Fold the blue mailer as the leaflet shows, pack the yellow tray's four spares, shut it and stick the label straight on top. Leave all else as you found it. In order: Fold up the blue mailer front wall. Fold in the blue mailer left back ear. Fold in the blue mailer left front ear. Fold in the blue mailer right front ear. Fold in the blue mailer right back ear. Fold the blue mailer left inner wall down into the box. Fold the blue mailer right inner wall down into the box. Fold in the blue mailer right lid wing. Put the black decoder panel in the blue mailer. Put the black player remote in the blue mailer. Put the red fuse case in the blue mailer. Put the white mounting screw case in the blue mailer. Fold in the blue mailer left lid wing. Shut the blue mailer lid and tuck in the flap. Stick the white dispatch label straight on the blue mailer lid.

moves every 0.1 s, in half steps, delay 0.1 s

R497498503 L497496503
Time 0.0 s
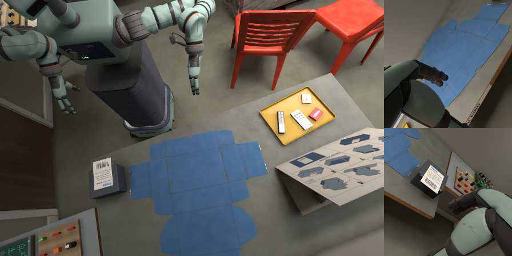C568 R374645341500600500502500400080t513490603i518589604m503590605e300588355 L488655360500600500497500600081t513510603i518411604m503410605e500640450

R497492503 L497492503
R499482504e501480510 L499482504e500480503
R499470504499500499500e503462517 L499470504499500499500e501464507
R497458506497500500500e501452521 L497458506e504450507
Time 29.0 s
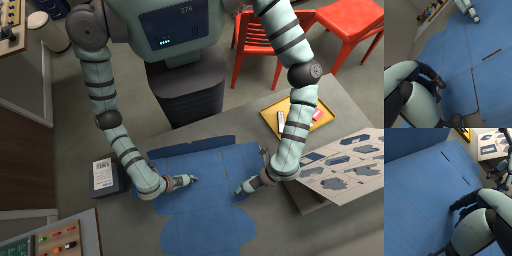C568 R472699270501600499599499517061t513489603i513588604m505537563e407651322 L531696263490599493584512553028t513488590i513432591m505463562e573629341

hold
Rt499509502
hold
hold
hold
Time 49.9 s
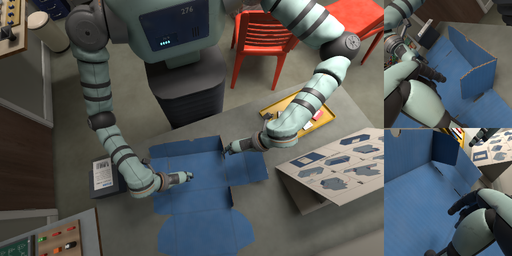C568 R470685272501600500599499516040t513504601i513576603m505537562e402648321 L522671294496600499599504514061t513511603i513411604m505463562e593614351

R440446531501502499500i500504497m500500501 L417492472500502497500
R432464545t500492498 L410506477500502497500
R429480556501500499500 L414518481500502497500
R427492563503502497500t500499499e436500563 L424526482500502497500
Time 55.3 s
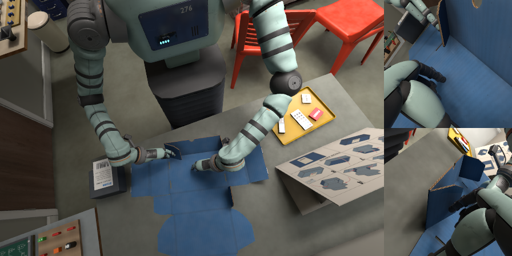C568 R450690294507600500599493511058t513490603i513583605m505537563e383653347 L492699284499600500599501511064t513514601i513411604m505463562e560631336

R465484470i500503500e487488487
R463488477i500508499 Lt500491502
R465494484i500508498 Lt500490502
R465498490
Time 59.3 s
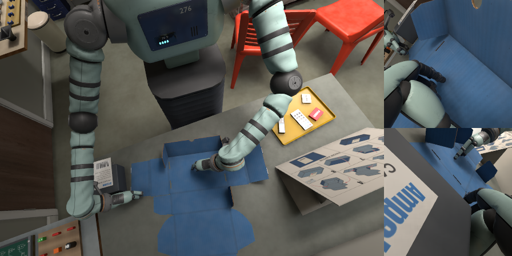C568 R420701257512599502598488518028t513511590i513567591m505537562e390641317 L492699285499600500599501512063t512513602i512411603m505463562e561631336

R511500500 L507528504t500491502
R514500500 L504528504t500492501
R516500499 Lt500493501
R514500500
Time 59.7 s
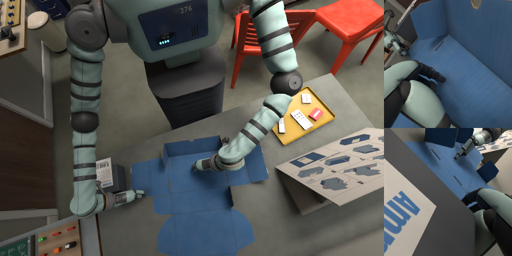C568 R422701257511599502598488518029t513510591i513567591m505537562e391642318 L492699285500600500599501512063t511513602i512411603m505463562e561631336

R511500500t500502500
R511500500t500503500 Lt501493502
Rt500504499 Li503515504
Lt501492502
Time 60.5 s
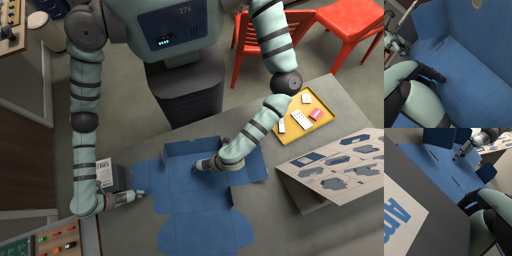C568 R422700257513599503598487518031t513508592i513567591m505537562e391642318 L492699284499600500599501512064t512514602i513412604m505463562e561632336

R513470499502500484500t499508497 Lt501492502
R514462500504500479500t499508496
R520460500504500482500t499509496
R528462503t499508496
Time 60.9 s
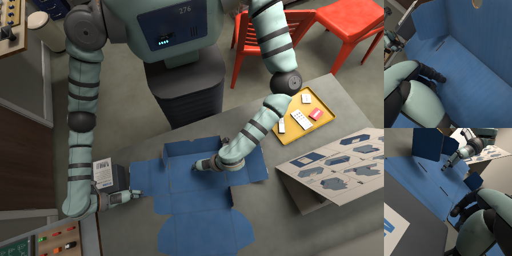C568 R423693258524597505595475517029t513510591i513567591m505537562e389641318 L492699284499600500599501512064t512514602i513412604m505463562e561632336

R538464505
R542466503
R547474505
R548480503t499500500 L508528506
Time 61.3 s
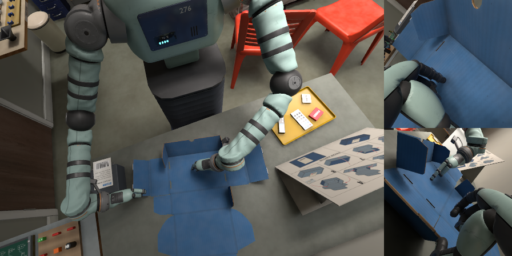C568 R430685258526596505595474517022t513517588i513567591m505537562e387641320 L492699285499600500599501512064t512513602i512412604m505463562e561632336

R523488500t500498500
R479498496t500497501 Lt502493501i503515503
R449512494t500496501
R443526494t500496501 Lt502493502
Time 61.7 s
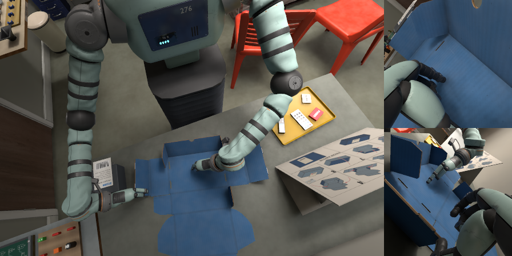C568 R430684258527596505595473517024t513515589i513567591m505537562e387641320 L492699285499600500599501512063t512513602i513411604m505463562e561631336

R459520490t500497501 Lt502492502
R482498487500504503500t500498501
R504480482499508507500
R523476478498512510500 Lt502491502
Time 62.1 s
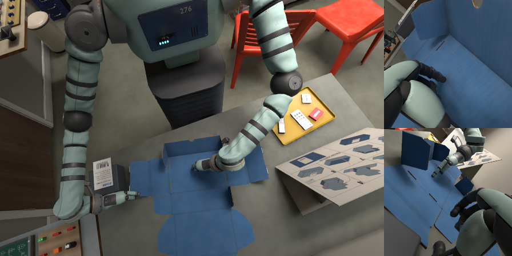C568 R423686256526596505595474515027t513512590i513567591m505537562e386639318 L492699284499600500599501512064t512513602i513411603m505463562e561631336

R544488476500518511500
R565508481500520514500
R575524488498518513500
R571534492498516510500
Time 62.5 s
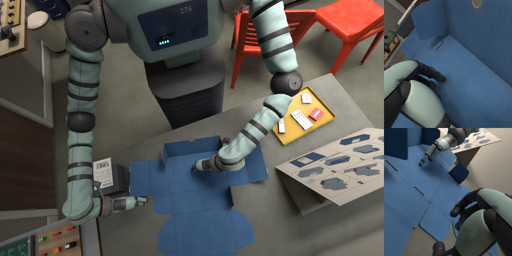C568 R433686251517599501599483502028t513512591i513567591m505537562e389640317 L492699284499600500599501512064t512513602i513411603m505463562e561631336

R554542495499514507500
R534544497499508504500
R518538499500504503500
R508528500
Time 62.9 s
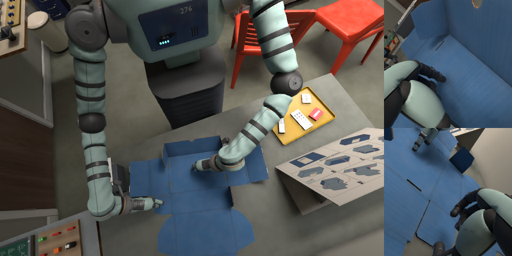C568 R443695250512599500599488494028t513512591i513567591m505537562e396644318 L492699284499600500599501512063t512513602i513411603m505463562e561631336

R503516500
hold
hold
hold
hold
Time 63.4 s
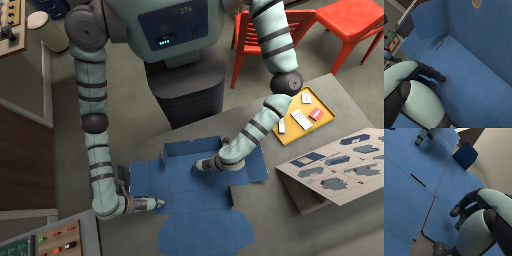C568 R443698250512599500599488494028t513512591i513567591m505537562e398645318 L492699284499600500599501512063t512513602i513411603m505463562e561631336

hold
Lt502491502
Lt503491502
R501498501
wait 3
R501498499
hold
hold
R504508501
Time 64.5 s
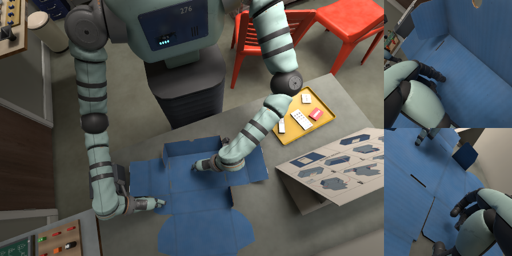C568 R443698250512599500599488494028t513512591i513567591m505537562e398645318 L492699284499600500599501512063t513513602i513411603m505463562e561631336

R507518501
R510514502
R510506502
R510502502
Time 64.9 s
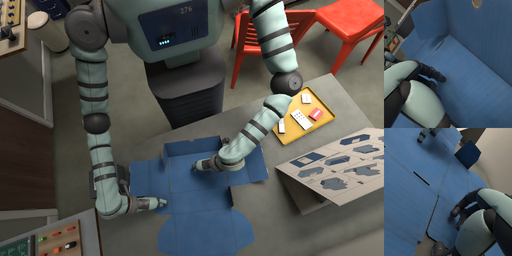C568 R445701251512599500599488494028t513512591i513567591m505537562e400645318 L492699284499600500599501512063t513513602i513411603m505463562e561631336

R511498500
R511498500
R511498500
hold
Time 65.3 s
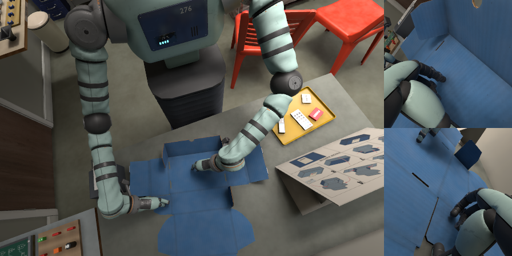C568 R446701251512599500599488494029t513510591i513567591m505537562e400645318 L492699284499600500599501512063t513513602i513411603m505463562e561631336

R508498500 Li502515504
R508494500500500497500t501503499
R508488500499500496500
R510480502499500493500t501504498
R510474502499500487500t501505498
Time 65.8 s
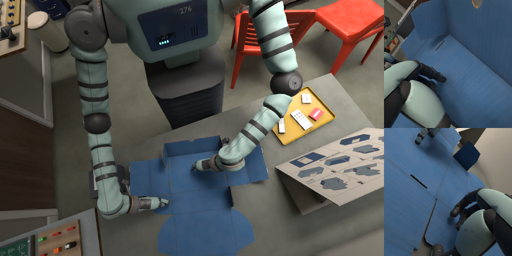C568 R446700251513599499599487494030t513509592i513567591m505537562e400646318 L492699284499600500599501512063t513513602i513411604m505463562e561631336

R511468500499502482500t501505497
R514466503500502480500t501506497
R521464504500500486500
R528468503
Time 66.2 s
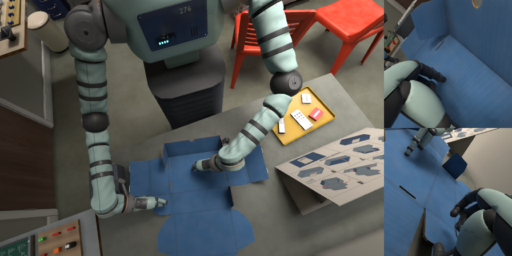C568 R447693251524597498597475494028t513511591i513567591m505537562e398646320 L492699284499600500599501512063t513513602i513411604m505463562e561631336

R534472503
R534474503 Li502515503
R517482500t501500499 Lt503490503
R493492499t501499500
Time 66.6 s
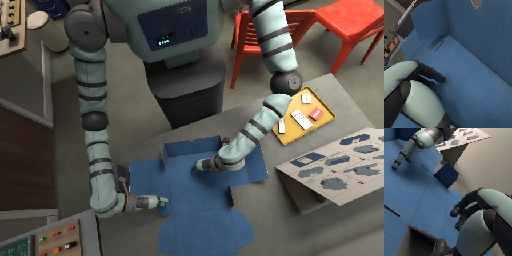C568 R452686252526596498596474494024t513515589i513567591m505537562e397646320 L492699284499600500599501512063t512513602i513411604m505463562e561631336

R469506497500500497500t500497501
R456522495t499497501
R463546494t499497501 Lt503491502
R477566494
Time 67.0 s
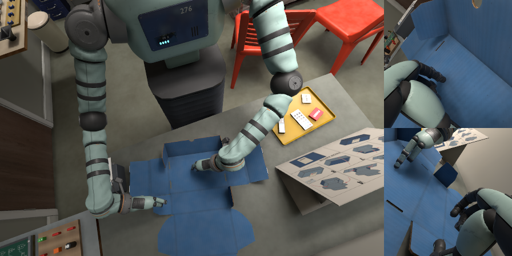C568 R447688251528596498596472494026t513513590i513567591m505537562e396646320 L492699284499600500599501512063t512513602i513411603m505463562e561631336

R500554497
R518528502 Lt503492502
R524504502 Lt503493501
R524486502
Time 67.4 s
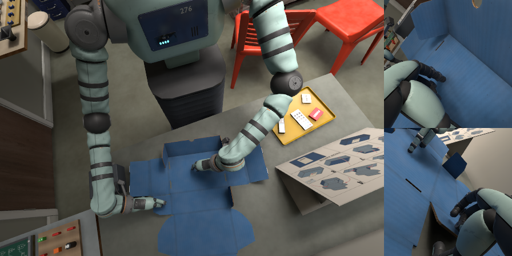C568 R446699251528596498596472494028t513511590i513567591m505537562e400646319 L492699284500600500599500512063t513512602i513410603m505463562e561631336

R523470503 Lt503494501
R523458503
R528454503
R540456503e508502500
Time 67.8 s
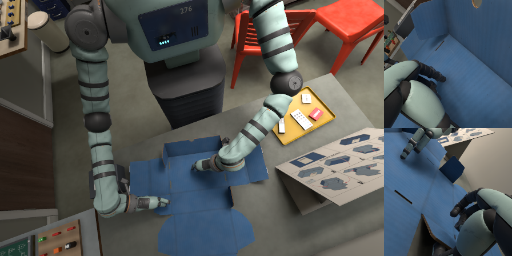C568 R451693251527596498596472494028t513511590i513567591m505537562e399647320 L492699284499600500599501512063t513513602i513411603m505463562e561631336

R549464505
R559474506
R559488506
R559502506
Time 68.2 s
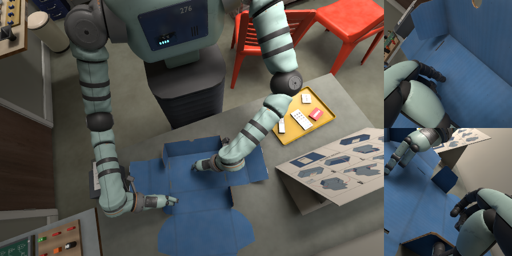C568 R461686252527596498596472494028t513511591i513567591m505537562e402647319 L492699284499600500599501512064t513513602i513411603m505463562e561631336

R554512506t501501500
R547518505
R541526505
R537530503
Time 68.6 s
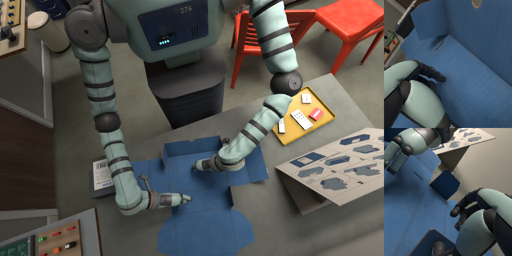C568 R473688254528596498596472494028t513511591i513567591m505537562e409648319 L492699284499600500599501512063t513513602i513411603m505463562e561631336

R530532502 Lt502493502
R521532502
R514530503
R507524501
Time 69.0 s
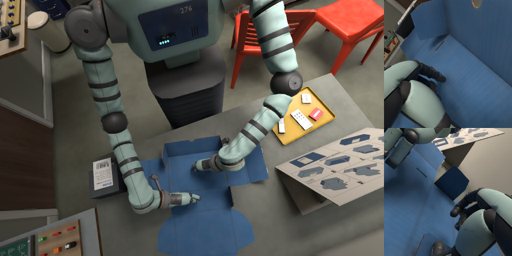C568 R479695254528596498596472494028t514512591i513567591m505537562e415649318 L492699284499600500599501512064t512513602i513411603m505463562e561631336

R504514501t500500499
R503510500t499500500 Li502515504
R501498499
R496484499
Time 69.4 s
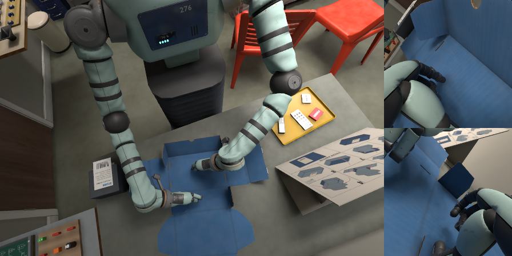C568 R480698255527596497596473494027t513513590i513567591m505537562e416649318 L492699285499600499599501512063t512513602i512411603m505463562e561631336

R486468497t500499500 Lt504493501
R475458497
R468460495
R465468495
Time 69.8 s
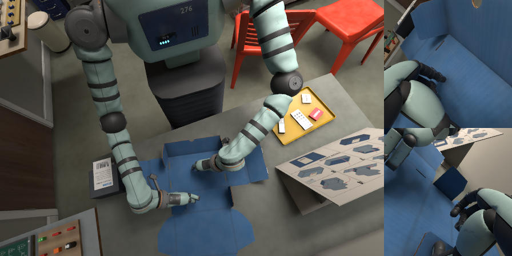C568 R477692254527596498596473494028t513512590i513567591m505537562e412649319 L492699284500600500599500512063t513513602i513410604m505463562e561631336

R459476495 Lt503493502
R458484494
R463492494
R468496495 Lt503492502
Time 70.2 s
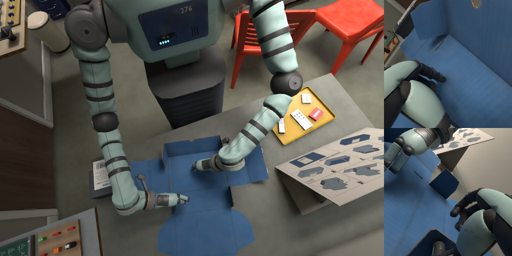C568 R468686253528596498596472494028t513511590i513567591m505537562e405648319 L492699284499600500599501512063t513513602i513411604m505463562e561631336

R470500495
R475504497
R484504498
hold
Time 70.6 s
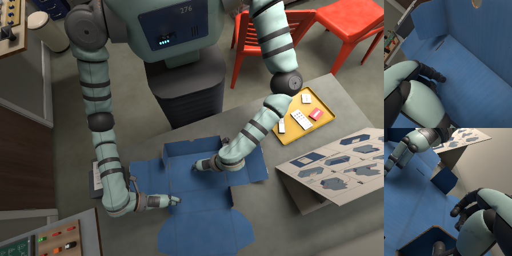C568 R461687252528596498596472494028t513511590i513567591m505537562e402647319 L492699284499600500599501512063t513513602i513411604m505463562e561631336

hold
hold
hold
hold
R500502489501494510500t500504500i500496500
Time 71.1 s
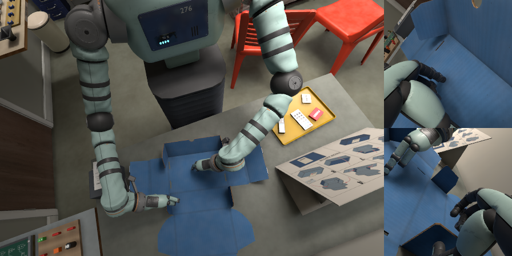C568 R460687252528596498596472494028t513511590i513567591m505537562e402647319 L492699284499600500599501512063t513513602i513411604m505463562e561631336

R500504477500486520500t501509500i501491500
R500504475500484523500t500503500i500498500
R500504475500486523500t501506499i501494498m500500498
R500504475500486523500t501500500i500496500m500499500
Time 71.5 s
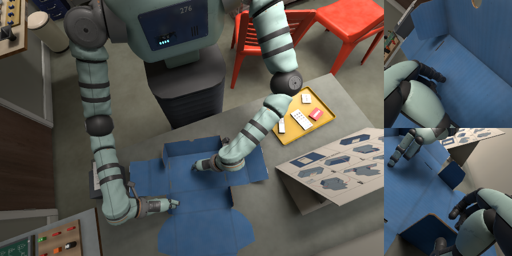C568 R460688249517599500599483502019t513517590i514561591m505537562e405642313 L492699284499600500599501512063t513513602i513411604m505463562e561631336

R500504477501486521500m500500501
R500502486500492514500t500501500i500498501m500500501 Lt503491502
Rt500504500
Rt500504499i501495498m500500499
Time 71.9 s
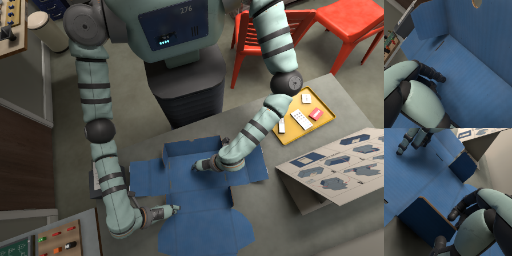C568 R459689244502600501599497511016t514518590i514558591m505536563e411636305 L492699284499600500599501512063t513513602i513411604m505463562e561631336

Rt501508498i502491497m500500497
Rt500503500i500496500m500500501
Rt500502501i500497502m500500501
Rt500501501i500498502
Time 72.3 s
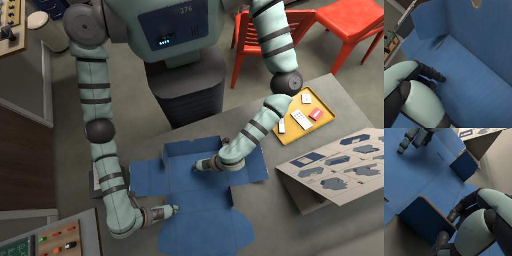C568 R459689244502600500599498511006t515525589i515551590m505536561e411636305 L492699284499600500599501512063t513513602i513411604m505463562e561631336

Rt500502501i500496501
Rt500504500i500495500
Rt500504500i500495500
Rt500504500i501495500
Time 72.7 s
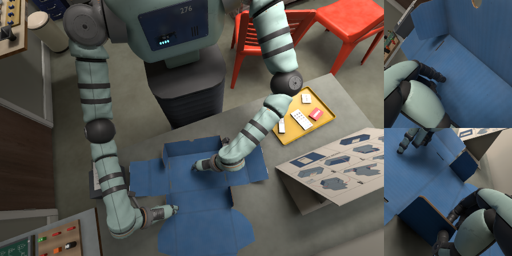C568 R459689244502600500599498511003t514526591i515548592m505536562e411636305 L492699284499600500599501512063t513513602i513411604m505463562e561631336

Rt500504500i501495499
Rt500504500
Rt501503498i501497498
Rt501507495i501493495m500500497
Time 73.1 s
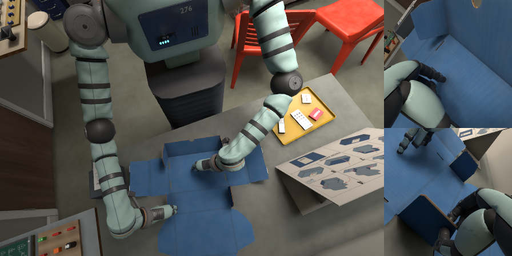C568 R459689244502600500599498511000t514530591i516543592m505536562e411636305 L492699284499600500599501512063t513513602i513411604m505463562e561631336

Rt502511492i502489492
hold
Rt501514492i501487491m500500497
Rt502515492
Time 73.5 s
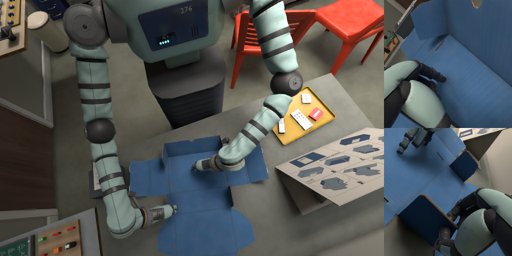C568 R459689244502600501599498511000t515531590i517542591m505537560e411636305 L492699284499600500599501512063t513513602i513411604m505463562e561631336

R500496503499498499500t502517490i503485489
R500492506499498496500i503485488m500500497
R498490510497500497500i503485488
R498486516494500500500t502512494i502489492
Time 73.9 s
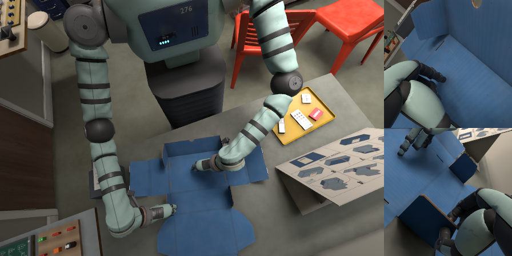C568 R459688245504600500599496511000t514531590i516542592m505537556e410636306 L492699284499600500599501512063t513513602i513411604m505463562e561631336

R497484523493498499500t502509495i502491494m500500498
R497482528493498499500t502511494i502489492m500500498
R497484534492498500500t503513493i503487491
R497486537489498500500t503515491i504486489m500501498
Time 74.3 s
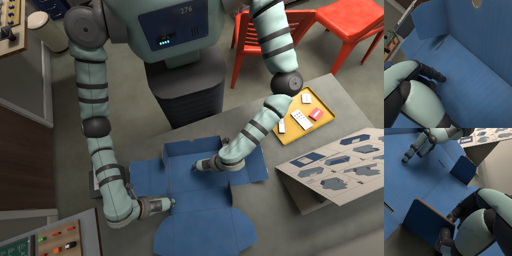C568 R458685250504600494599496512000t514531591i516542592m505537554e404640311 L492699284499600500599501512063t513513602i513411604m505463562e561631336

R500490534490502504500t503516490i504485488 Li501515503
R505496528493508510500t503518488i504483486e488518525
R510500524494514514500
R511500523496516516500
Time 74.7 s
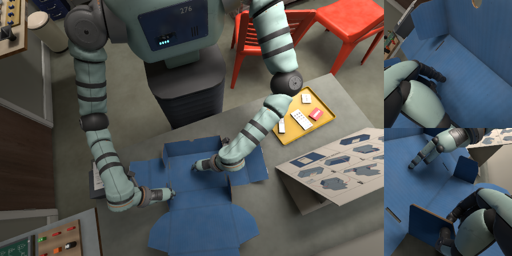C568 R458683256499599486600502509000t514531590i516542592m505538552e398644318 L492699284499600500599501511063t513513602i513411603m505463562e561631336

R511502520496518516500
R510504518496518513500
R510506518497518508500
R510506518497520508500
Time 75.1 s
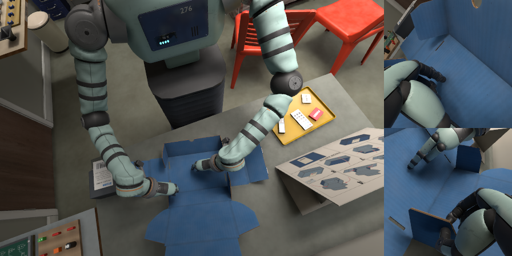C568 R460683260487598483599512495000t514531590i516543592m505538552e397647321 L492699284499600500599501511063t513513602i513411603m505463562e561631336

R508506517497520508500
R508508514499520504500
R508508514500522503500
R508510514500522503500
